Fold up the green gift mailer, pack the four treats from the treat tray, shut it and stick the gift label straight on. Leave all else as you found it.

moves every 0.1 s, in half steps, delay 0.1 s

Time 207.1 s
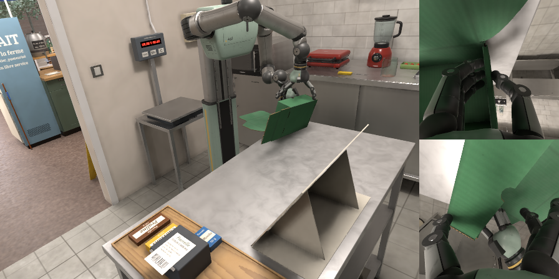C527 R598621591495600501403495525126t500423641i523602629m500566647r477602629e540512572 L608648602536576446583500556008t500512646i523484647m500486647r477485646e584612718

R468514508t500525507
R468512506t500525506
R470510508t500525505 L502498498
R472508508
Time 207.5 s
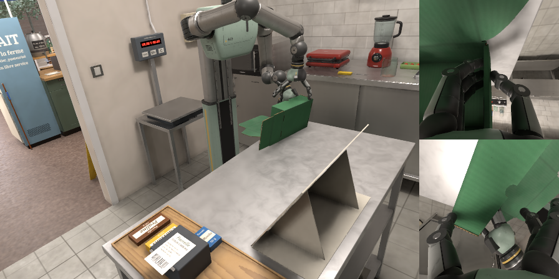C527 R594619591494600501403494525117t500431645i523602629m500566647r477602629e537510570 L607649603536577447583500556006t500508644i523483648m500485647r477485646e584612718

R472506512t500521503 Li500508498
R478508510t500519503
R484510506t500517502
Rt500514502 Lt500497499m500506498r500501500
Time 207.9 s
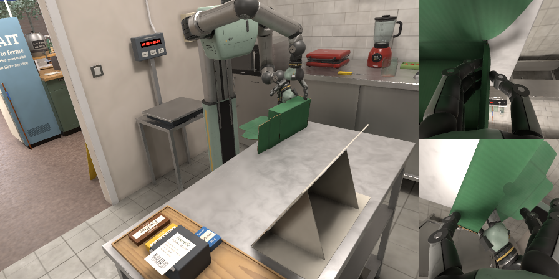C527 R591618592491600502403491525112t500436646i523602629m500566647r477602629e537509569 L607649602536577447583500556005t500507644i523483648m500484648r477485646e584612718

hold
Rt500512502
R488508504t500512501 L500496500
R488504504t500511501 L496498500500500500500
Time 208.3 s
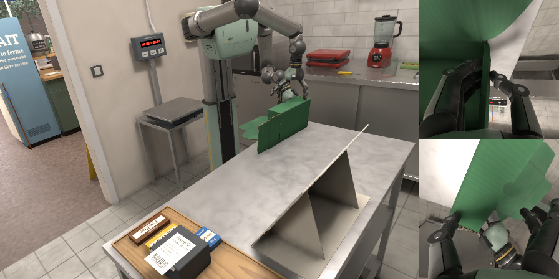C527 R591618592490600503403490524111t500437646i523602629m500566647r477602629e537509570 L607649602536577447583500556005t500508644i523483648m500485647r477485646e584612718

R490496502t500510501
R494488500t500507501
R506484500t500503501
R514486498t500493499
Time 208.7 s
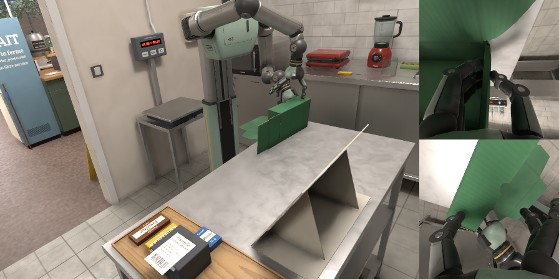C527 R591617592488599503404487524104t500445647i523602629m500566647r477602629e537508570 L607649602536577447583500556006t500508645i523484648m500485647r477485646e584612718

R510492498t500489498
R502496500t500490498
hold
hold
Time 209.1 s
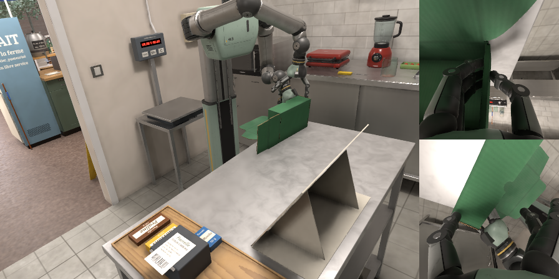C527 R593615592487599503404486523113t500435646i523602629m500566647r477602629e539508572 L607649602536577447583500556006t500508645i523484648m500485647r477485646e584612718

hold
hold
R510496490500496500500
R524494482500490500500
R528500482
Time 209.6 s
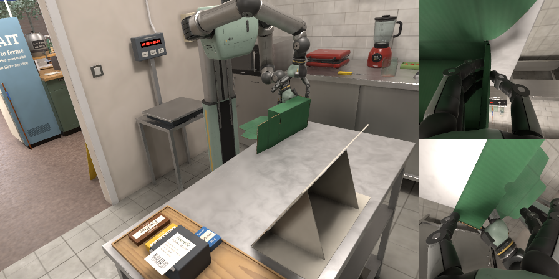C527 R595615590486599503403486521114t500434645i523602629m500566647r477602629e541508574 L606649602536577447583500556006t500509645i523484648m500485647r477485646e584612718

R526510486
R514524492
R500534500
R494534506
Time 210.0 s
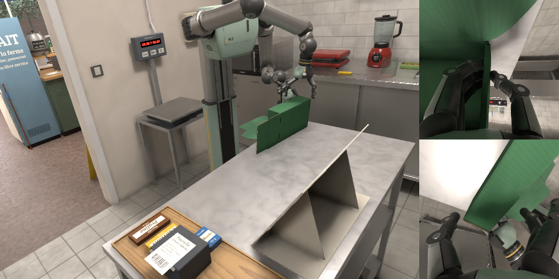C527 R600617588486599503403486519114t500434645i523602629m500566647r477602629e544510577 L607649602536577447583500556006t500509645i523484648m500485647r477485646e584612718

R490530508e502532494
R490518508e498526490
R490508508
R492500508 L498498502502500502500
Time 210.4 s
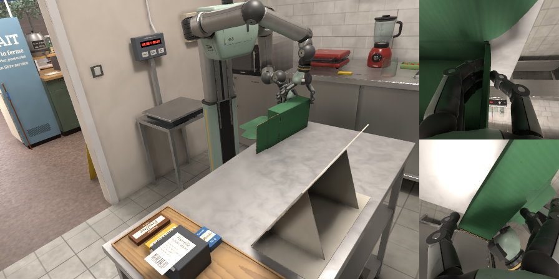C527 R598624589486599503403486519114t500434645i523602629m500566647r477602629e544516575 L607649602536577447583500556006t500509645i523484648m500485647r477485646e584611718

R490500510 L498498502504500504500
R490498510 L498498500506500504500
R490498510 L498498498506500502500
hold
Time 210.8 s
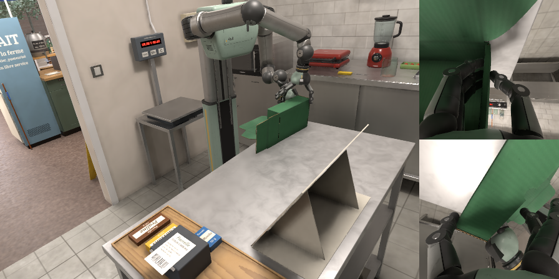C527 R597624591487599503403486520116t500432645i523602629m500566647r477602629e543516574 L607649603534579449583501556005t500508645i523484648m500485647r477485646e585612716

Rt500501500
hold
hold
L500498498502500502500t500493497i500509496m500506498r500502499
Rt500502501 L502498496
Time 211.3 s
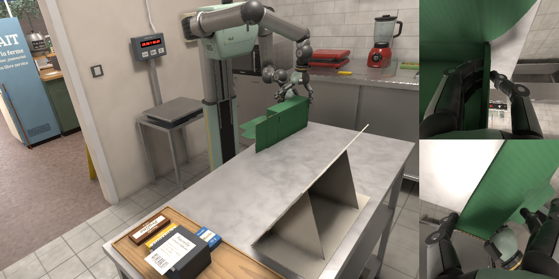C527 R597624591487599503403486520116t500432644i523602629m500566647r477602629e543516574 L606649603533580450583500556005t500508645i523484648m500486647r477486646e585612716

L502498494504500502500
L502498494504502504500t500493497
Rt500503501
L500498498500500500500
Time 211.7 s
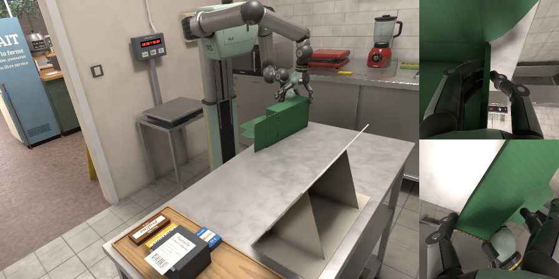C527 R597624591487599502403486520117t500431645i523602629m500566647r477602629e543516574 L607649602531582452583501556005t500508644i523485647m500486647r477486646e585612714

Rt500504501 L498498498
hold
Rt500504501
Rt500504501
hold
Rt500505501 L500498496502500502500
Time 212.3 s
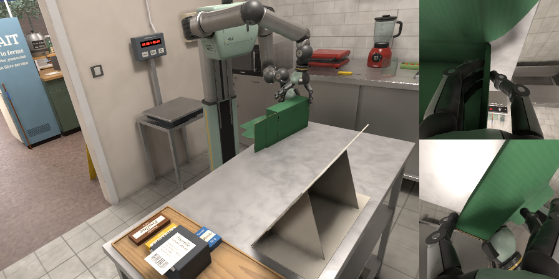C527 R597624591487599502403487520116t500432645i523602629m500566647r477602629e543516574 L607649602531582452583501556005t500508644i523485647m500486647r477486646e585612714

L500498494504500502500
L502498494504500502500
L502498494504500502500
L502498496504500502500
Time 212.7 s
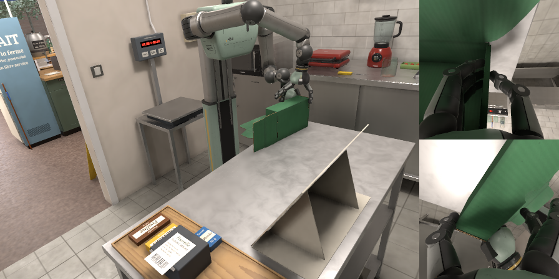C527 R597624591487599502403487520115t500433645i523602629m500566647r477602629e543516574 L607649601530584454583501556005t500508644i523485647m500486647r477486646e586613712

L500498496
L500498496
Rt500504502
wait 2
L502498494
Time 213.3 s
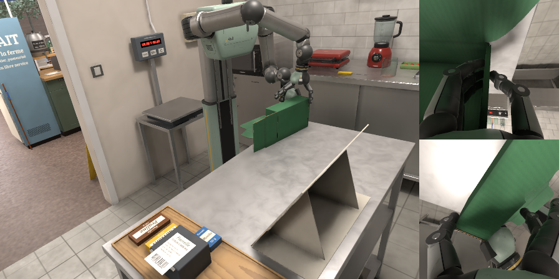C527 R597624591487599502403487520116t500432645i523602629m500566647r477602629e543516574 L607649601529584455583501556005t500508644i523485647m500486647r477486646e587613711

L504498492
L504498490
Rt500505501 L504498490
L504498492
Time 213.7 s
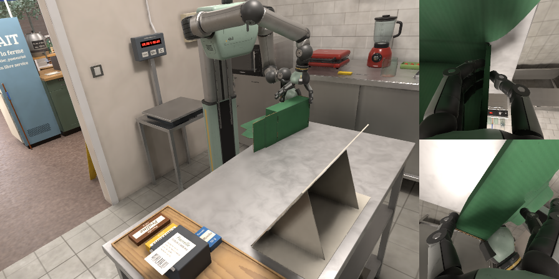C527 R597624590487599502403487521117t500431645i523602629m500566647r477602629e543516574 L608649600529584455583501556005t500508644i523485647m500486647r477486646e586613711

Rt500506501 L504498492
L506498492
Rt500507502 L506498490
Rt500508502
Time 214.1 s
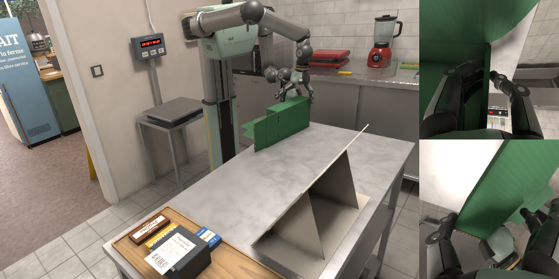C527 R597624590487599502403487521118t500430644i523602629m500566647r477602629e543516574 L609649600529584454583501556005t500508644i523485647m500486647r477486646e585613710

Rt500509502
Rt500510502
hold
Rt500511503
L504498492
Rt500511503 L508498488
Rt500512503 L510498486
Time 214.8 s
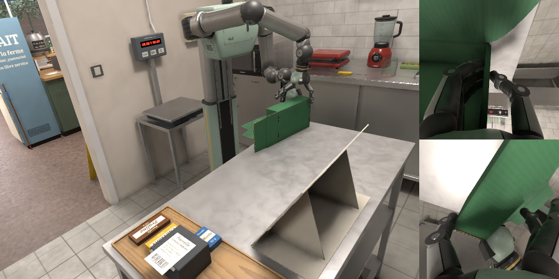C527 R597624590487599502403487522117t500431644i523602629m500566647r477602629e543516574 L609649600529584454583501556005t500508644i523485647m500486647r477486646e585613710

L510500486
Rt500513503 L510500486
Rt500514503 Lt500492497i500507498
Rt500515503 L508498488
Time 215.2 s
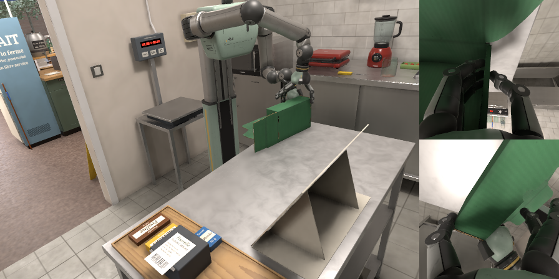C527 R597623589488599501403488523119t500429644i523602629m500566647r477602629e543516574 L610649598530583453583502556005t500508644i523486647m500486647r477486646e582614710

Rt500516503 L510498486
Rt500517504 L510498486
Rt500518504 L510498486
Rt500520504 L510498486
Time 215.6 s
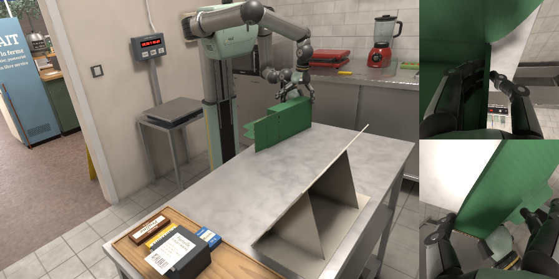C527 R598623589488599501404488524120t500428643i523602629m500566647r477602629e543516574 L610649597530583452583502555005t500508644i523486647m500486647r477486646e581614710

L512498486
Rt500522504
Rt500523505
Rt500524505
